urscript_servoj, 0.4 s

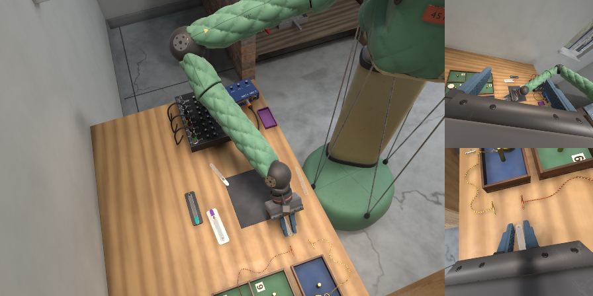R joints 42 66 -83 116 -151 32 39, 633 -300 837, 51 35 -79, 56 -83 0, 20. L joints 85 45 -74 111 -57 37 -16, 740 -24 1431, 7 -94 -32, -94 -17 29, 110. Torso joints 863. Camera 1014 -342 1896, -51 -21 -83, -27 96 -8
servoj([0.7338, 1.1593, -1.4512, 2.0180, -2.6347, 0.5613, 0.6823]) # right
rq_move(209) # right
servoj([1.4865, 0.7888, -1.2858, 1.9396, -0.9876, 0.6517, -0.2753]) # left
rq_move(0) # left
set_torso([0.863])

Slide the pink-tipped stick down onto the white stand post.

servoj([0.7294, 1.1556, -1.4518, 2.0121, -2.6404, 0.5573, 0.6852]) # right
